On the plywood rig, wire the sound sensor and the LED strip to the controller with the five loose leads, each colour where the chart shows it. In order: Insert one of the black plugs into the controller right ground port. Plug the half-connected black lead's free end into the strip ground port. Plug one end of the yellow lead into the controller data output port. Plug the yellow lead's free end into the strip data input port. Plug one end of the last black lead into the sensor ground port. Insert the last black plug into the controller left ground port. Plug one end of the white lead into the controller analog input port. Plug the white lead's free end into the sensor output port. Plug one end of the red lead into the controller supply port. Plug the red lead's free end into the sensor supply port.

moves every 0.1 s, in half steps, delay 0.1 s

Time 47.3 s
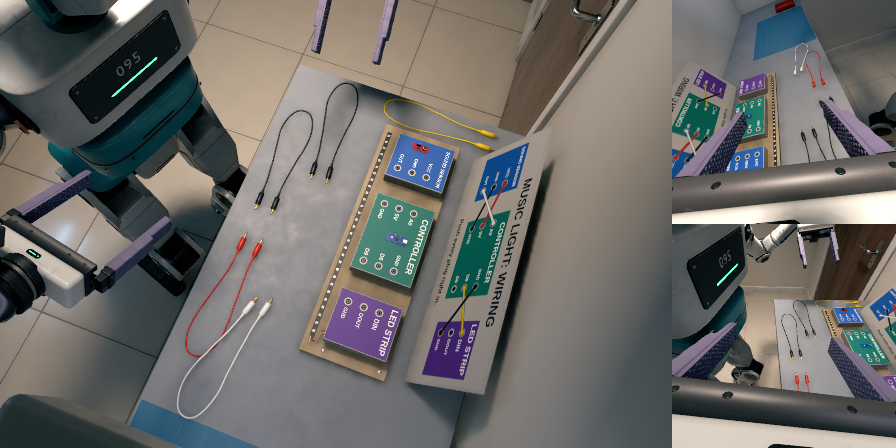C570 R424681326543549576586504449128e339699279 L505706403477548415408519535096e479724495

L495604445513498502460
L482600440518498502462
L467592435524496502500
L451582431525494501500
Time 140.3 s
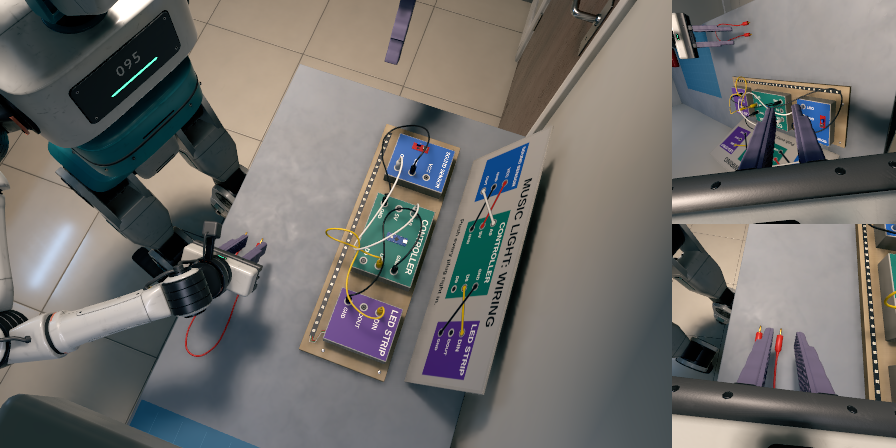C570 R459755332525580555592499460030e370707279 L527709408478574437521567571023e490680501

R499518499
hold
hold
R501510504
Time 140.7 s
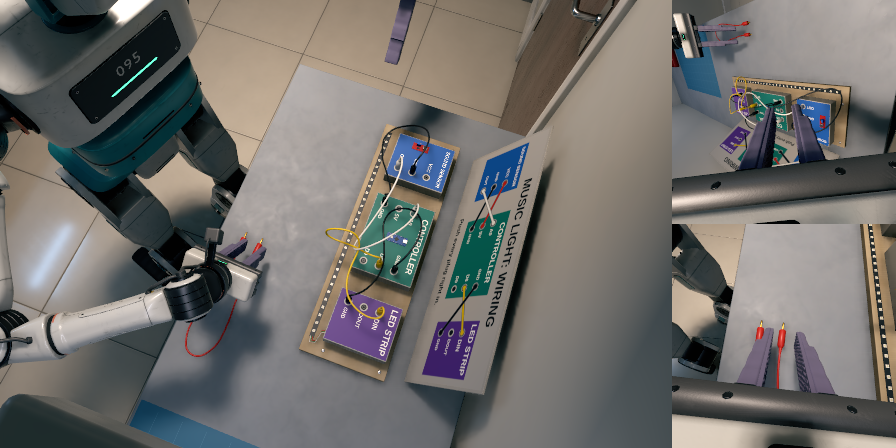C570 R459758332524580555591500460030e369709280 L527709408478574437521567571023e490680501

R501520507
R501524507
R503522506
R503522506500498500500
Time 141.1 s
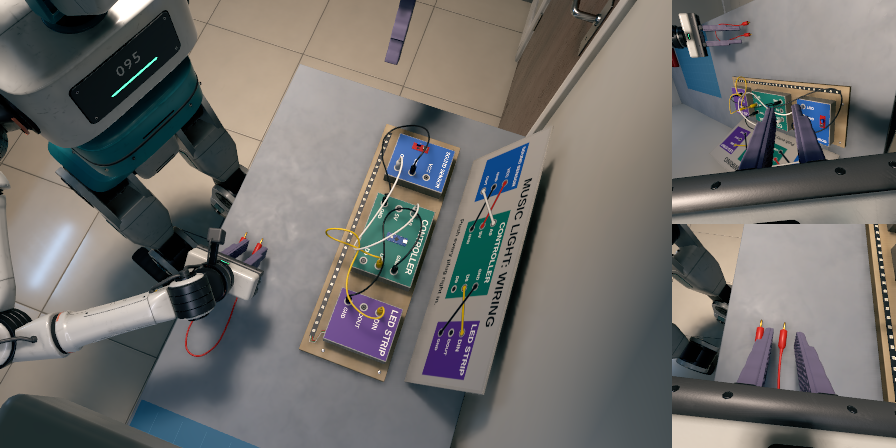C570 R459762333524580555591500460030e369710280 L527709408478574437521567571023e490680501

R501522504e504502502
R500522503
R500516500
R500510500
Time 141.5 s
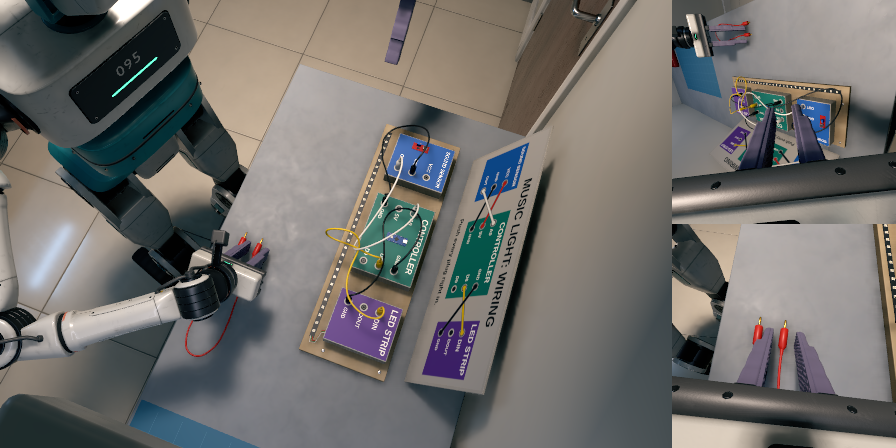C570 R460767334524580555592500460030e370711281 L527709408478574437521567571023e490680501

hold
hold
R500506500499500501470
hold
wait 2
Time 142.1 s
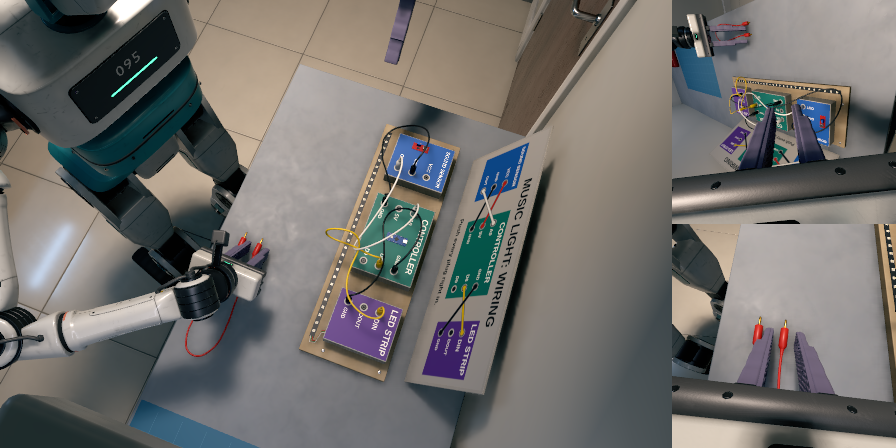C570 R460767334524580555592500461030e370712281 L527709408478574437521567571023e490680501

hold
hold
hold
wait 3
R499492501
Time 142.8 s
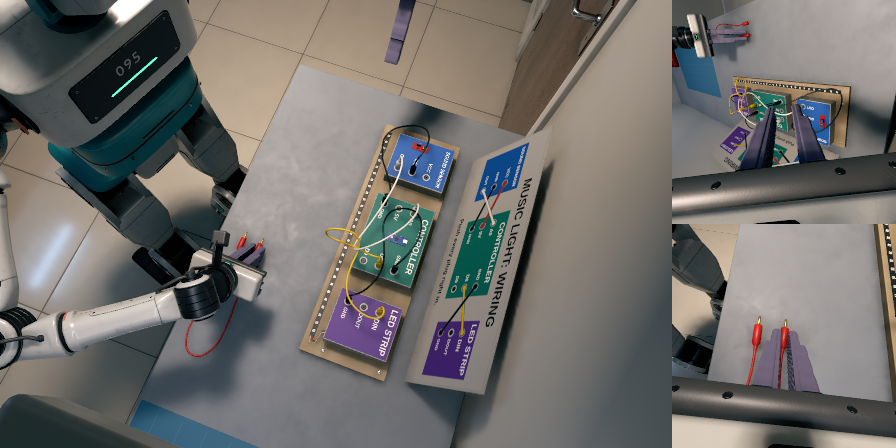C570 R460767334524580555592500460010e370712281 L527709408478574437521567571023e490680501

R500476503501502501500
R507448507504512507500
R511432514507524513500
R512432519514538520500
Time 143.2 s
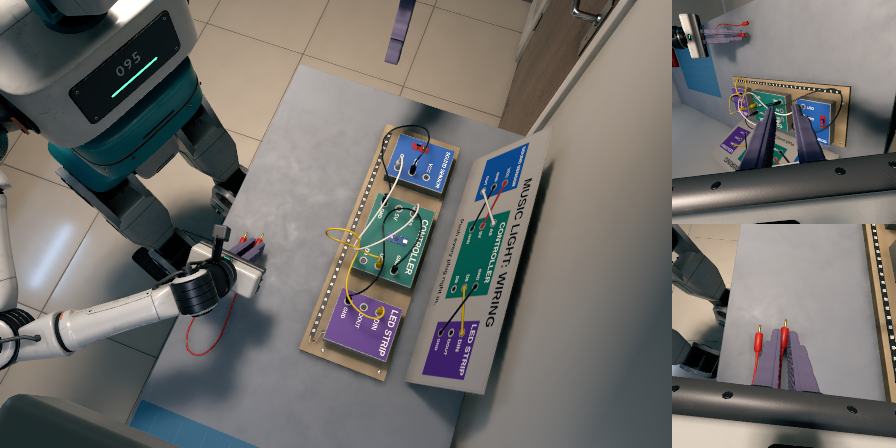C570 R461759335524580555589504454010e371710280 L527709408478574437521567571023e490680501

R512438522519550526500
R516444523520552530500
R520448525522552532500
R525450526522552532500
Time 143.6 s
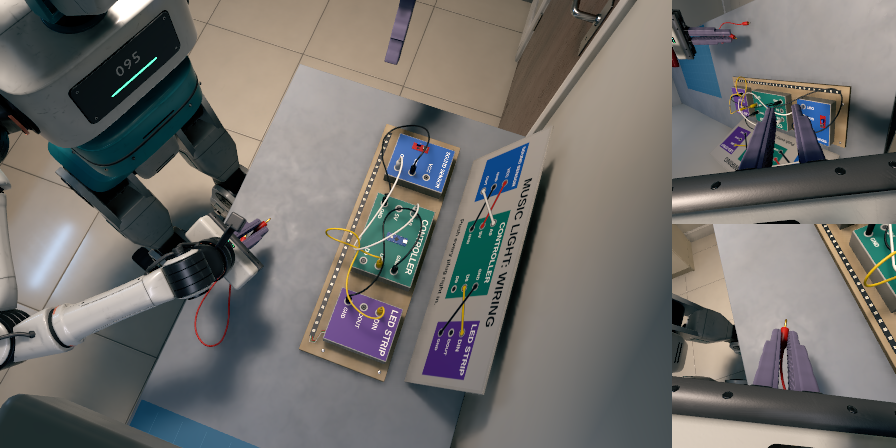C570 R464746340528578556564528428010e373705279 L527709408478574437521567571023e490680501

R528452526523554530500
R532454528523552530500
R536456527523552530500
R542460527525552532500
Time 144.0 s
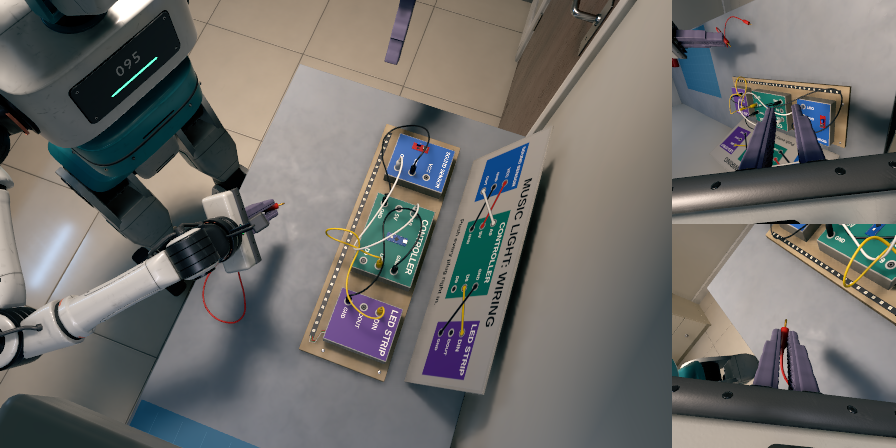C570 R470735346533575557522553418010e379701279 L527709408478574437521567571023e490680501

R545464524525550532500
R547466524525550532500
R549470523527550532500
R552476520527550532500
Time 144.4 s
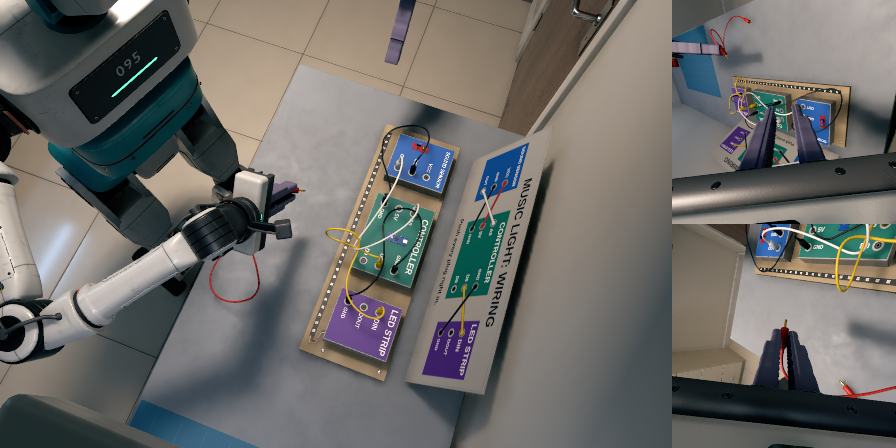C570 R480727351537573558477568430010e388697281 L527709408478574437521567571023e490680501

R555480517527550532500e539480515
R557484517527548532500
R559488513529548531500
R559494510530548532500
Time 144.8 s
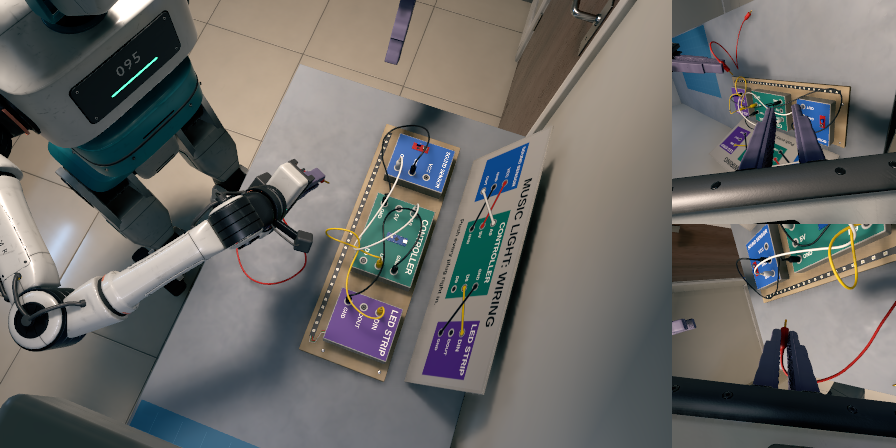C570 R493723355541570559439569461010e397693285 L527709408479574437521567571023e490681501

R561498506530548532500
R561504506530546532500
R561510503530546532500
R559514499533546532500
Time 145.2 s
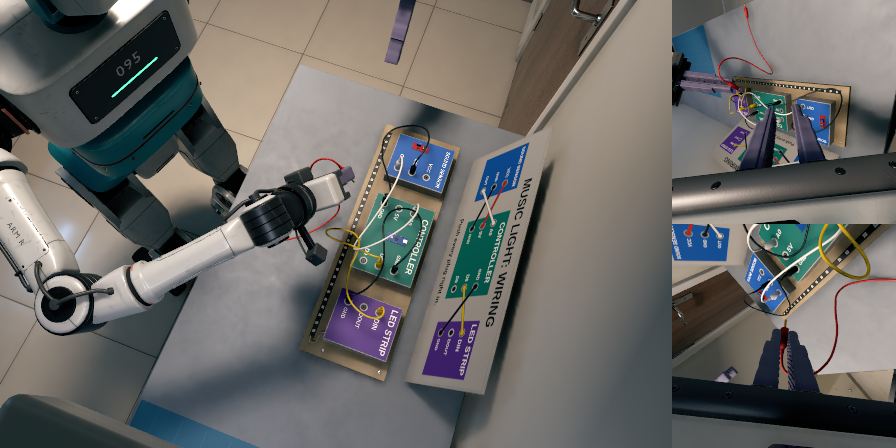C570 R506723356545566560416555502010e405692290 L527709408479574437521567571023e490681501

R558518498533544532500
R555524495533544532500
R554528493533544532500
R556538489533542532500
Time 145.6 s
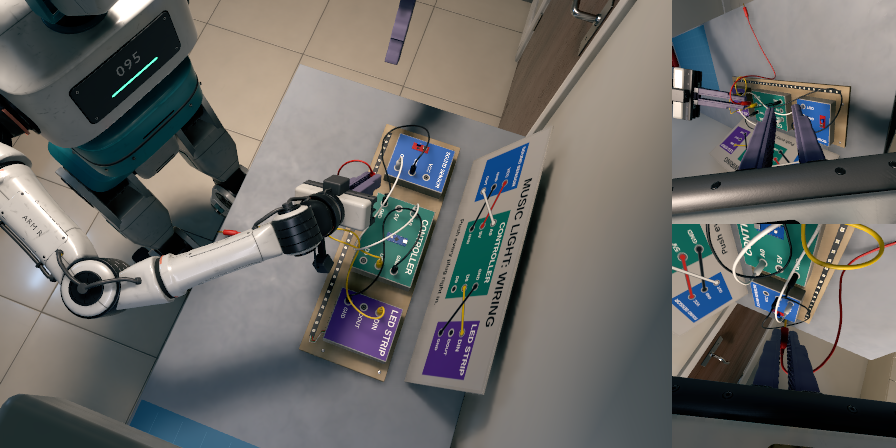C570 R519728355549562560414527543010e412694296 L527709408479574437521567571023e490681501

R556550489532538531500
R553564489521526519500
R544572491508512509500
R527560494
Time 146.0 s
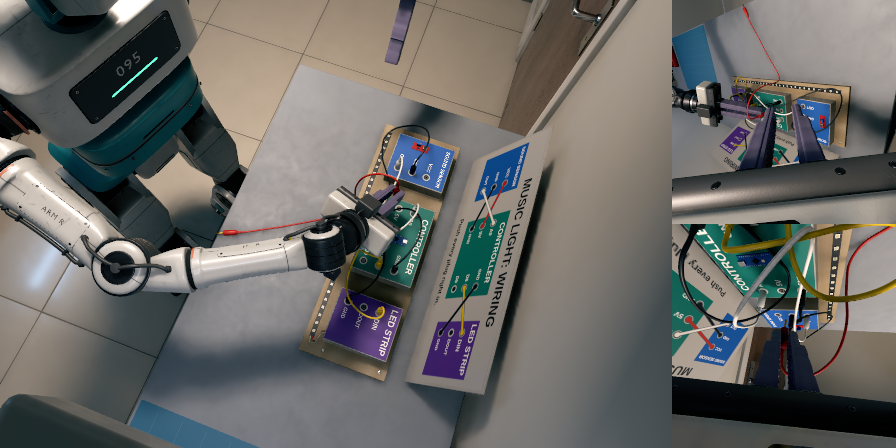C570 R531740353552560561424500565010e420699306 L527709408479574437521567571023e490681501

R511538498
R503518497
hold
hold
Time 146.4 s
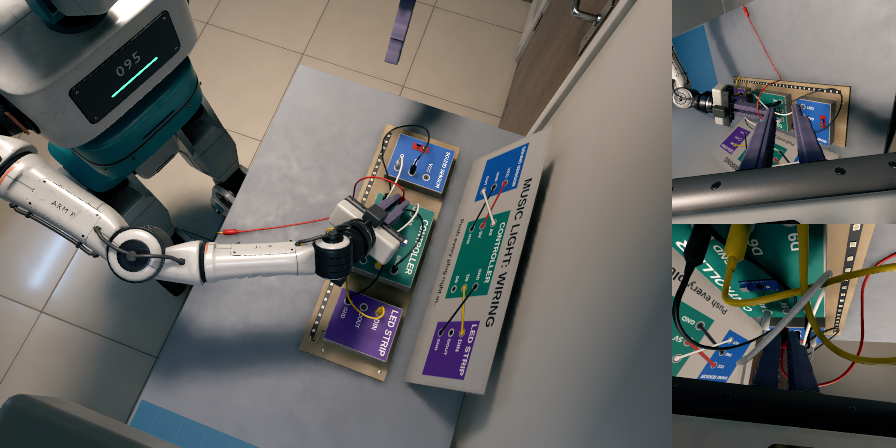C570 R533747353552560561424500565010e423702312 L527709408478574437521567571023e490681501

hold
hold
hold
R500506500
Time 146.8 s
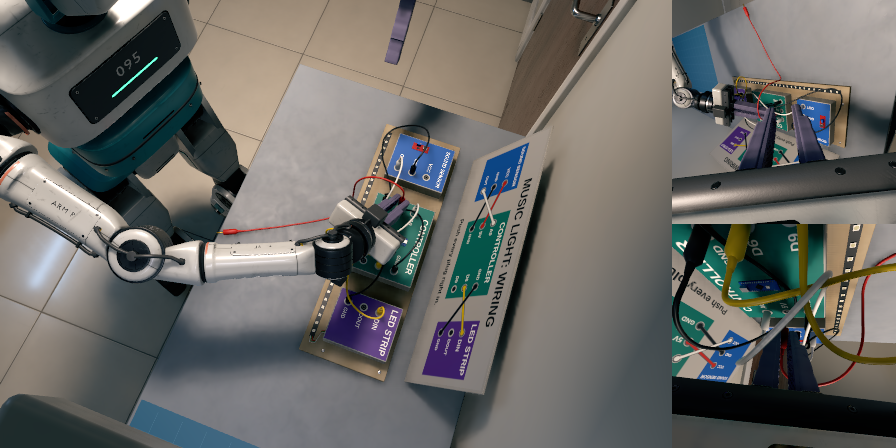C570 R533747353552560560424500565010e423702312 L527709408478574437521567571023e490681501

R500512500
R499516501
R500518500
R500516500
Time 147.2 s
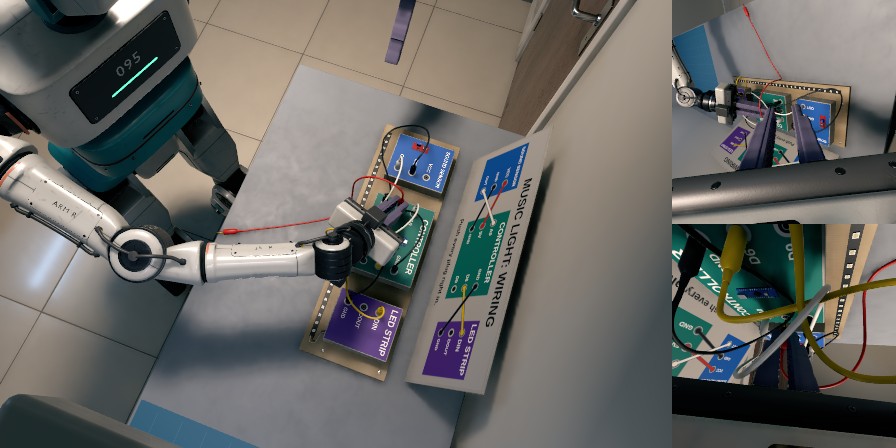C570 R533750353552560561424500565010e423703312 L527709408478574437521567571023e490681501

R500514500
R499510499499500501500
hold
R499508499
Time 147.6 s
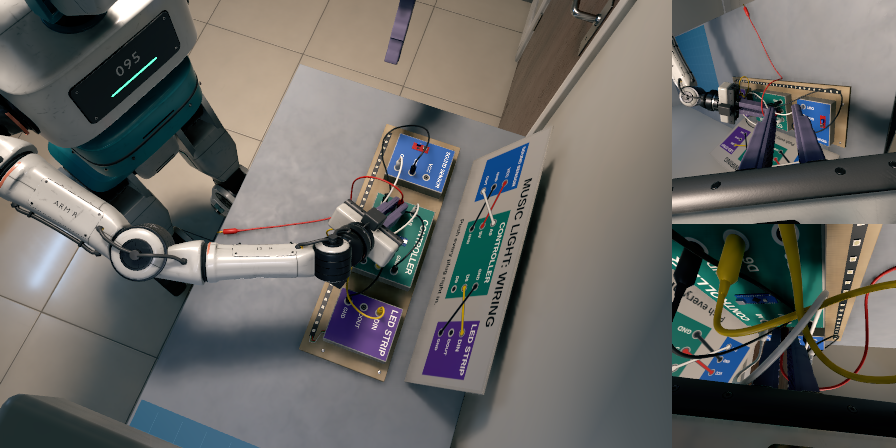C570 R533751353552560561424500565010e423704313 L527709408478574437521567571023e490680501

hold
R499510499
R497522497497500503500
R497536497496500504500
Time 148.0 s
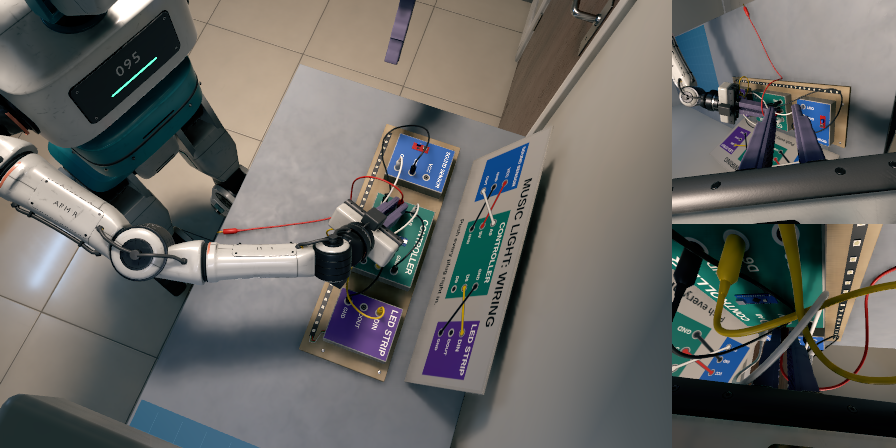C570 R533752353552560561424500565010e423704313 L527709408479574437521567571023e490681501

R496538498
R494542497494500505500
hold
R494532497
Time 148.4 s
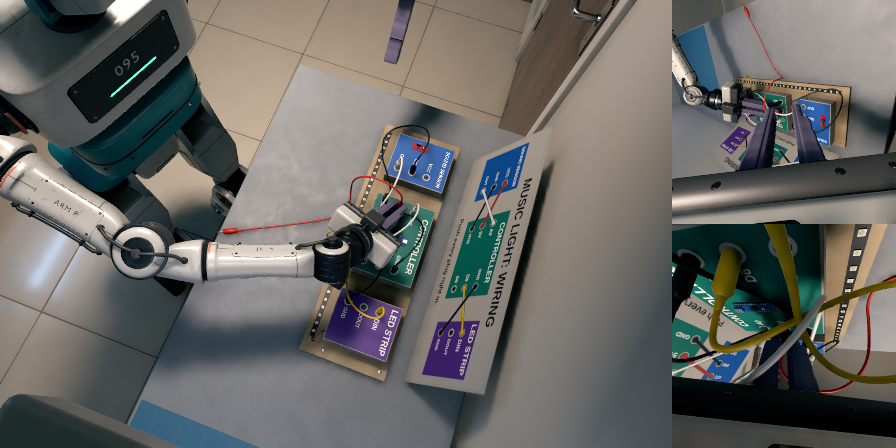C570 R533754353553560560424501565010e423705314 L526709408479574437521567571023e490680501

R497522497497500506500
R497512497498500504500
R499510499
hold
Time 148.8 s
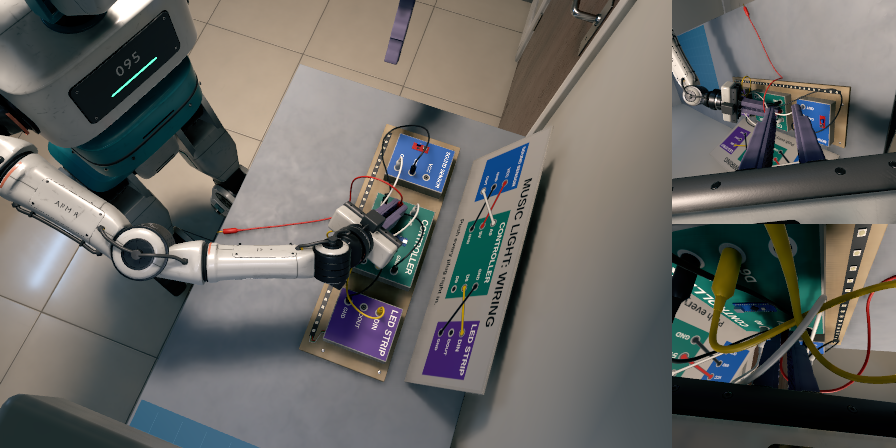C570 R533754353553560561424500565010e423706314 L527709408478574437521567571023e490681501

hold
hold
R499504499499500501500
R500498497500500500500
hold
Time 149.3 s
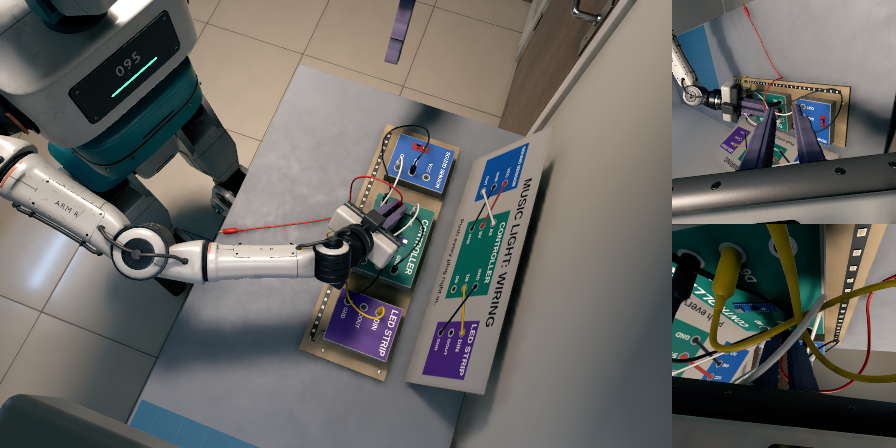C570 R533754353553560561424500565010e423706314 L527709408479574437521567571023e490681501

R501496499
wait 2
R500498500
R500500500500500500510
hold
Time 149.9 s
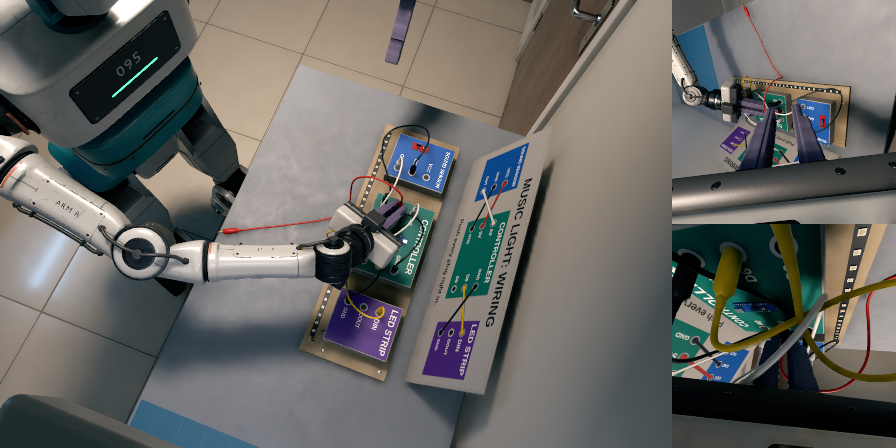C570 R533754353552560561424500565010e423705314 L527709408478574437521567571023e490681501

hold
R499502499
hold
hold
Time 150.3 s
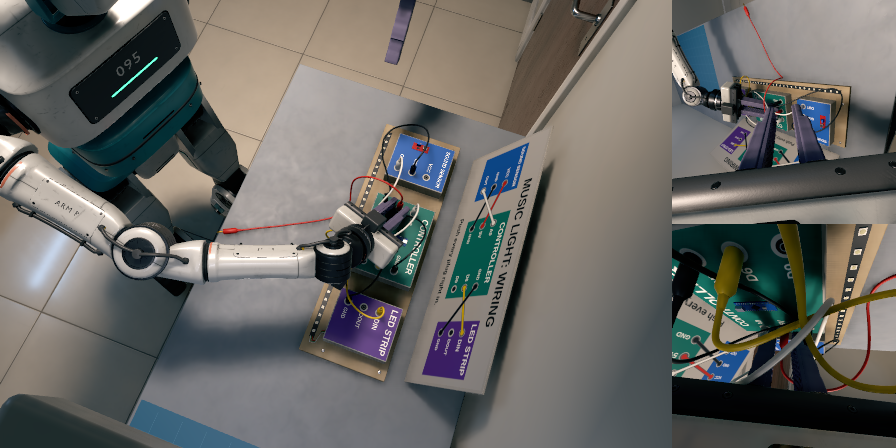C570 R533754352552560561424500565020e423705314 L527709408478574437521567571023e490681501

hold
R500502500
R499500499 L499500499500500500507
R495492494 L490504493
R485480484 L478506482501500501500
R471462467 L457512466508500506500
